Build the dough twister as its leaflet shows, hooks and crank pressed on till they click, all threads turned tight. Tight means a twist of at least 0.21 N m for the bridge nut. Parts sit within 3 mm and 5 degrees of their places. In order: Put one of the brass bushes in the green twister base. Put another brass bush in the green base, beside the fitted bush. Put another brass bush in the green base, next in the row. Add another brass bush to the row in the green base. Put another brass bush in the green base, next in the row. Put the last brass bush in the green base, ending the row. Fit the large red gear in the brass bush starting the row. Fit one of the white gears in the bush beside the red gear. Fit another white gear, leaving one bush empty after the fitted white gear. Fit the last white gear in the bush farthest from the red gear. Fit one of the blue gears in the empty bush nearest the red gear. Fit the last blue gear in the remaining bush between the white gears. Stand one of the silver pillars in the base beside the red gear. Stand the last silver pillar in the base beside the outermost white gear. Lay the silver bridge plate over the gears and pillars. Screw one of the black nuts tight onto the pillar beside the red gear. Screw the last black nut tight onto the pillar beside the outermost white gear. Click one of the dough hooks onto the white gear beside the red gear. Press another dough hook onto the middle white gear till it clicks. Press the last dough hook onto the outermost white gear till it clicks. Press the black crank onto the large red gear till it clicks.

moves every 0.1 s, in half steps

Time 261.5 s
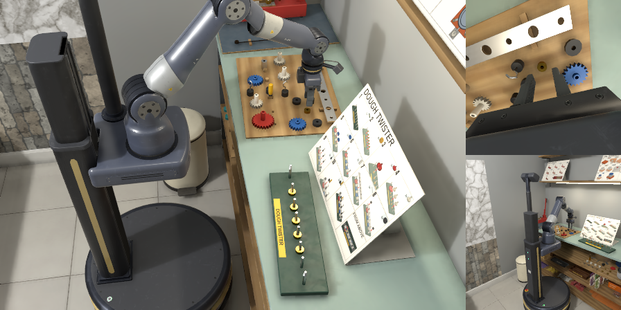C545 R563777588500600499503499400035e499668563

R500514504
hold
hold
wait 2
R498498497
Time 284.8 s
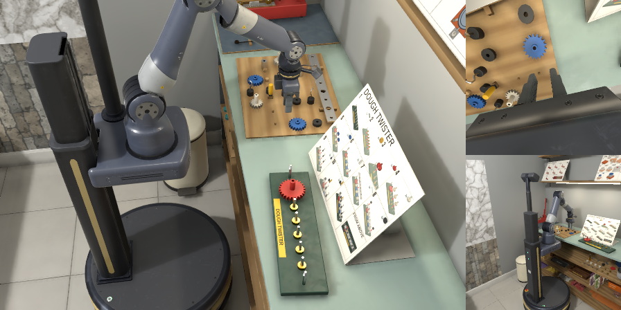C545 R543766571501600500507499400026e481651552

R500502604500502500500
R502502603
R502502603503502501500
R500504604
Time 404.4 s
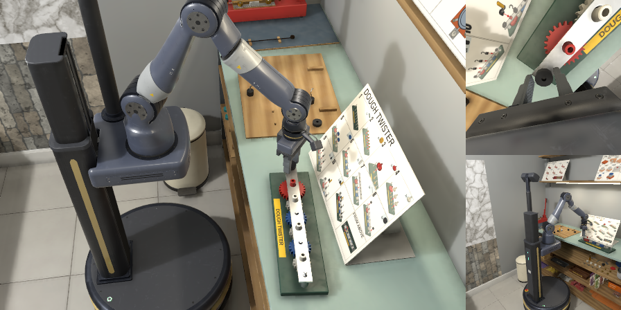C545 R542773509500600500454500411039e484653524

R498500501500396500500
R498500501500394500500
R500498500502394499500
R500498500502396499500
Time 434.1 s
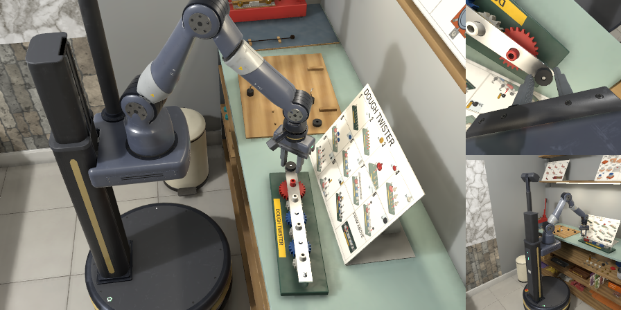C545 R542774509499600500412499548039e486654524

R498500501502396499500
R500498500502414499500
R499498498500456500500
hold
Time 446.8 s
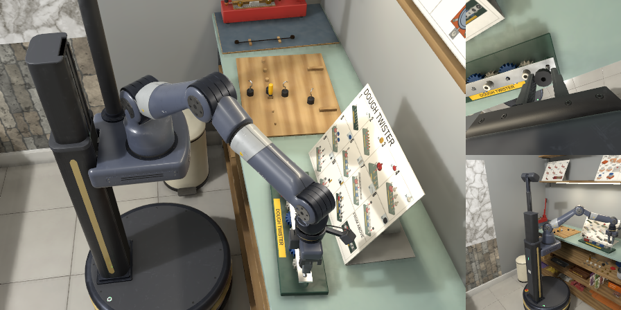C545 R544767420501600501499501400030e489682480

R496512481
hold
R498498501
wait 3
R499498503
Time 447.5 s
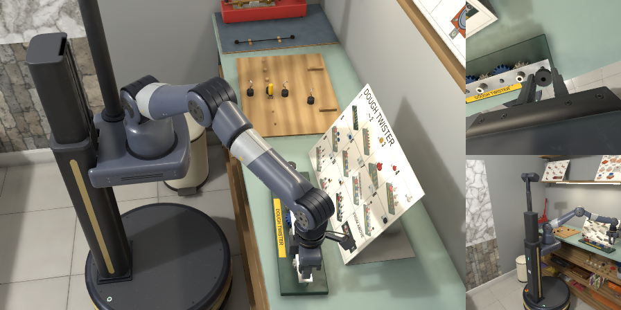C545 R543769418501600500499500400030e489684479

R500498504
hold
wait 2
R499500503
R501502502
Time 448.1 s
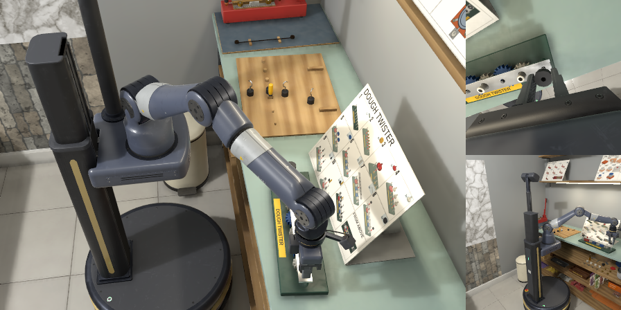C545 R544769419501600500499500400030e489684479

R503506501
R503508501
R501508502
R498506501
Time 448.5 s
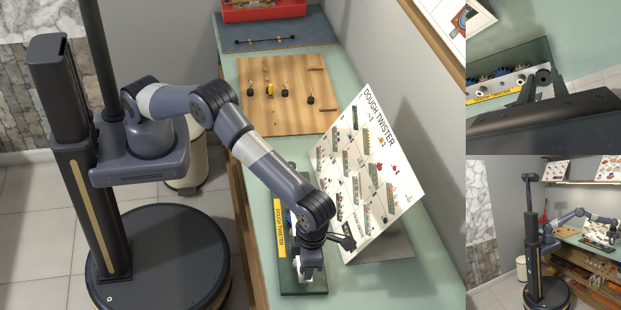C545 R544770419500600500499500400030e490685479

R498506501
R498508501
R499508503
R499508503
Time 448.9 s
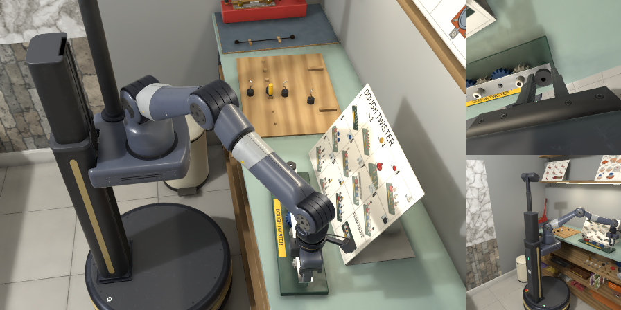C545 R544772419501600500499500400030e490686478

R499506503
hold
R499498503
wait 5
R499498503500546500500
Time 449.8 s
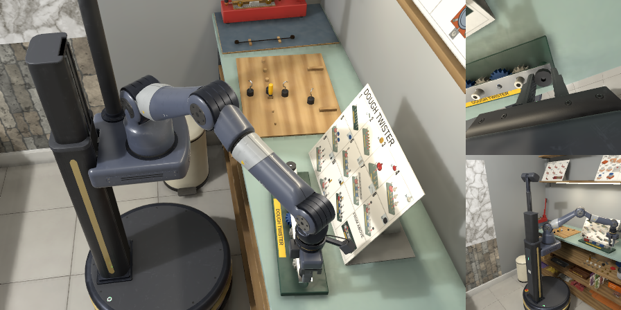C545 R544773418500600500496500400030e490686478

R499498503502590499500
R499498503502608499500
R499498503502610499500
R499498503502610499500
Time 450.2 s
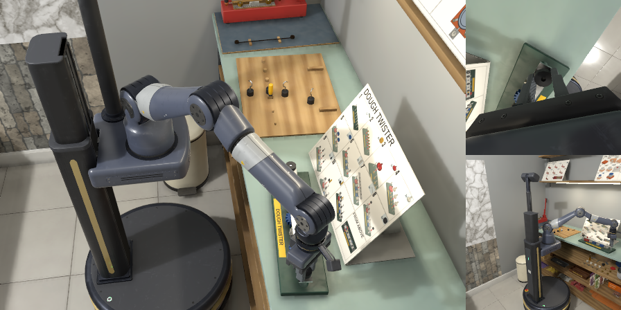C545 R544773418501600500425500434030e490686478

R499498503502610499500
R500498504502608499500
R500498504502610499500
R502498503502610499500
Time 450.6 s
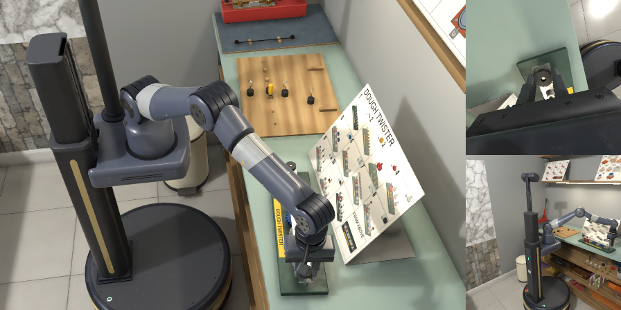C545 R544773418500600500400500500030e490686478

R502498503501610497500
R502498503499610498500
R502498503499610498500
R502498503499610498500
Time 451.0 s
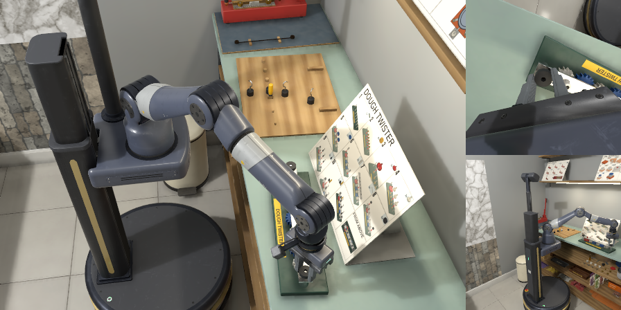C545 R544773418500600499440501580030e490686478

R502498503501610497500
R502498503501610497500
R501498502500608500500
R499498503500608500500
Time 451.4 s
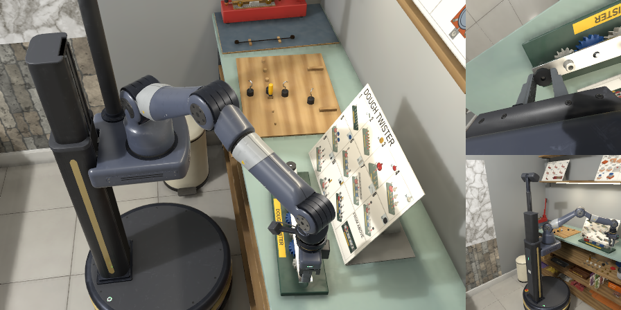C545 R544773418500600500518500598029e490686478

R499498503500604500510
R499498503500564500500
R499498503500522500500
R498498501499504498500
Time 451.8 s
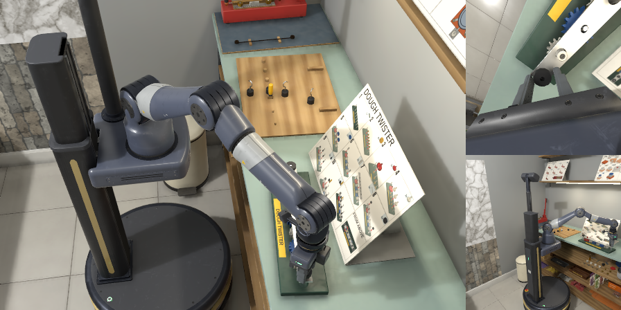C545 R544773419500600500554500584039e490686478

R498498501499494498500
R498498501500456500500
R500498500500416500500
R500498500500398500500
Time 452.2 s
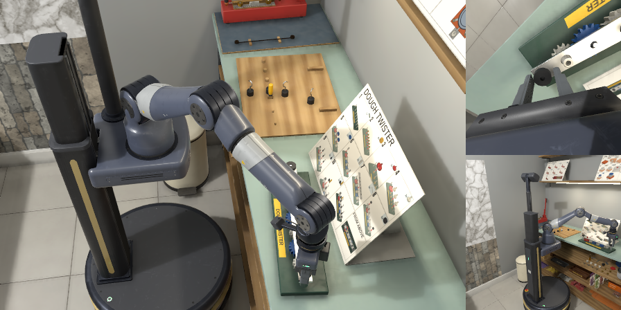C545 R545773419501600500515500599039e490686478

R498498501500396500500
R498498501500396500500
R498498501500396500500
R498498501500396500500
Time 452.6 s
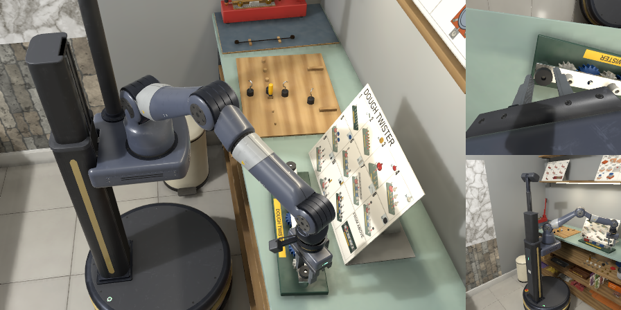C545 R544773418501600500441500581039e490686478

R499498503500396500500
R499498503500396500500
R498498501500396500500
R498498501500396500500
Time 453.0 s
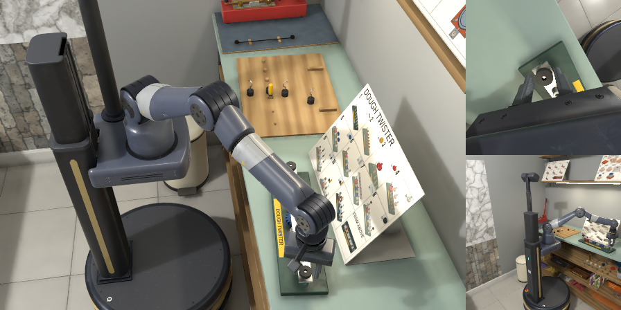C545 R544773418501600500401501516039e490687478

R498498501500396500500
R499498503500394500500
R498500501500396500500
R498500501500396500500
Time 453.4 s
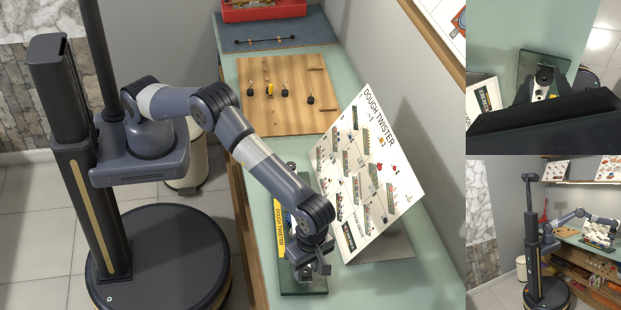C545 R544773419500600501419501441039e490687478

R497498502500396500500
R499498503500394500500
R498498501499396498500
R498498501500396500500
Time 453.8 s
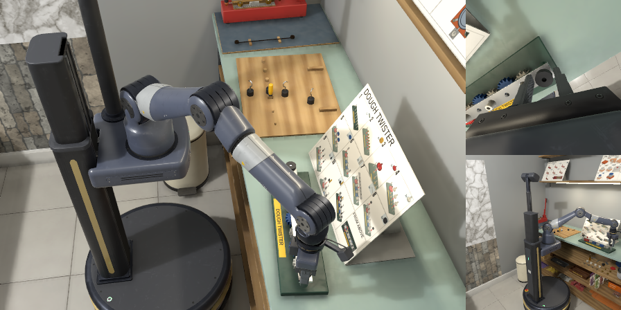C545 R544773419501600501484501401039e490687478

R498498501498396501500
R499498503500394500500
R498498501500396500500
R498498501500396500500
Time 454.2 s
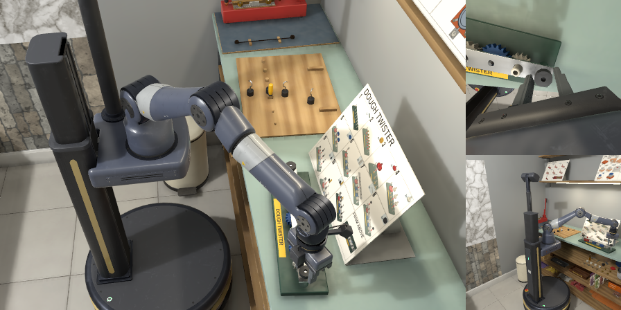C545 R544773419500600501559501419039e490687478

R498498501500396500500
R498498501499396498500
R498498501499396498500
R498498501500396500500
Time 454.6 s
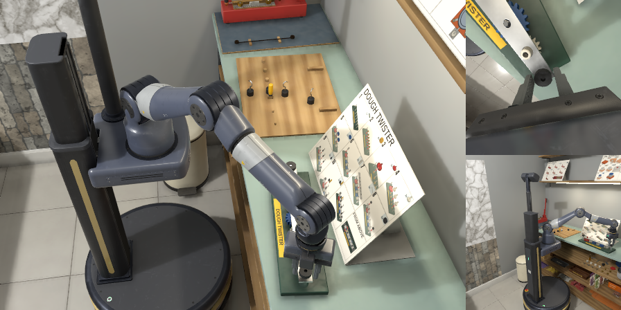C545 R544773419500600500599500484039e490687478

R499498503498402501500
R499498503500438500500
hold
hold
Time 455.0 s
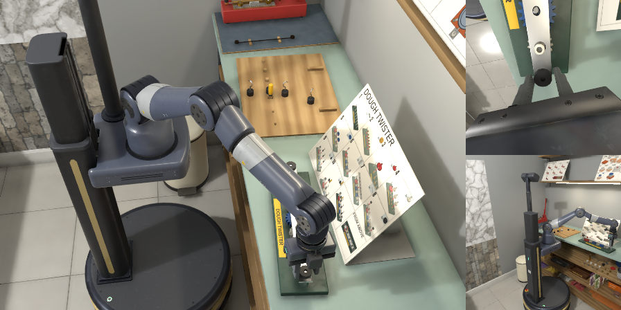C545 R544773419500600500598500522039e490687478

R498498501500500500485
hold
hold
hold
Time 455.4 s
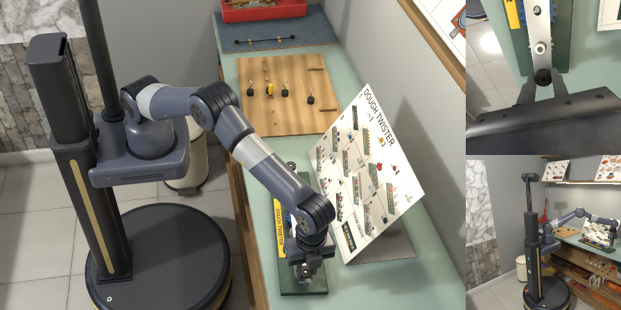C545 R544773419500600500598500522030e490687478

R501500502499508498500
R501500502499544498494
R501500502500584500500
R501500502500600500500
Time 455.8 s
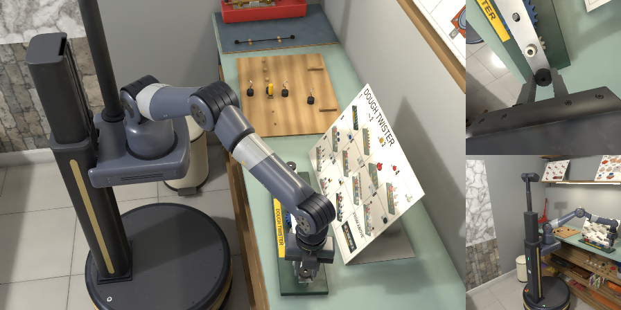C545 R544773419500600500598500481029e490687478

R501500502499604498500
R501500502500606500500
R501500502500606500500
R501500502499606498500
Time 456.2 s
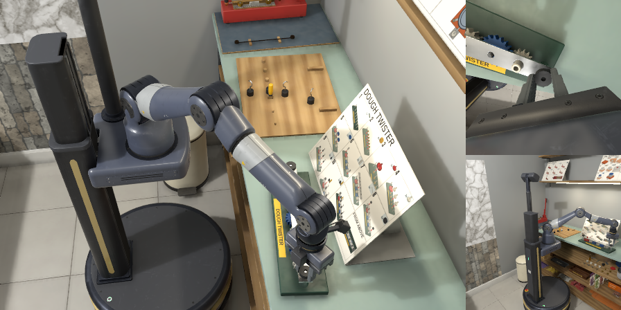C545 R544773419500600500556501417029e490687478

R501500502499606498500
R501500502500606500500
R501500502500606500500
R499500503499606498500
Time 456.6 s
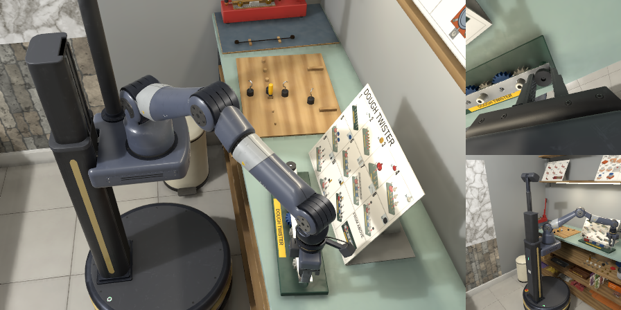C545 R544773418500600500481500402029e490687478

R499500503499606498500
R499500503500606500500
R499500503502604499500
R501500502502604499500
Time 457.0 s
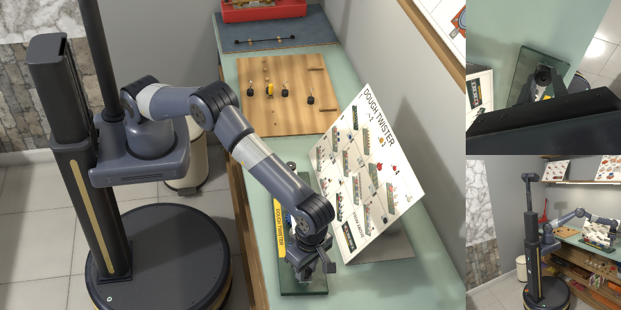C545 R544773418500600500417500444029e490687478

R501500502500604500500
R502500503499606498500
R502500503499604498500
R502500503501604497500
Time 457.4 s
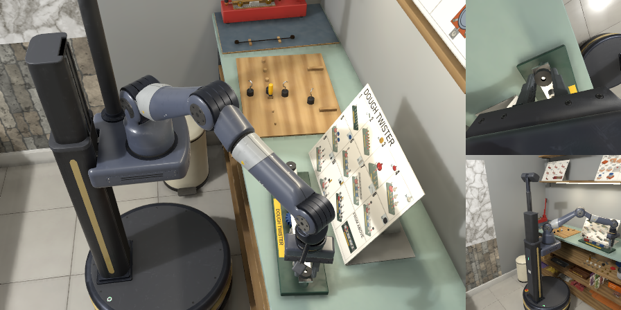C545 R544773418500600500402500520029e490686478

R502500503501604497500
R501500502501604497500
R501500502500604500500
R501500502500604500500
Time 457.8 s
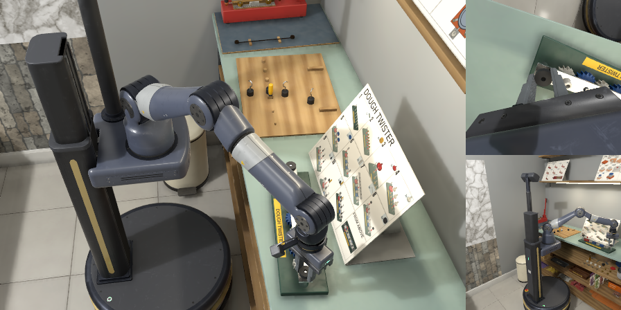C545 R544773418500600500436500577029e490687478

R502500503499606498500
R501500502499604498500
R501500502499604498500
R501500502499604498500
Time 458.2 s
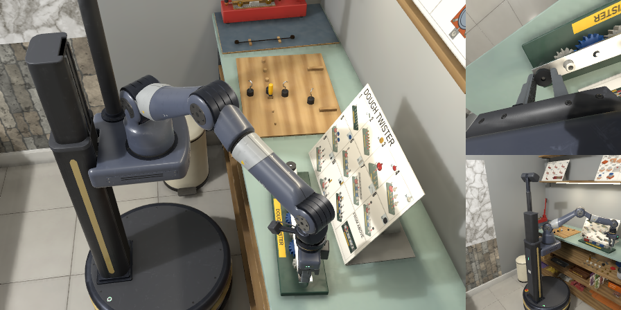C545 R544773419500600500520500598029e490686478

R501500502499598498500
R501500502500562500500
hold
hold
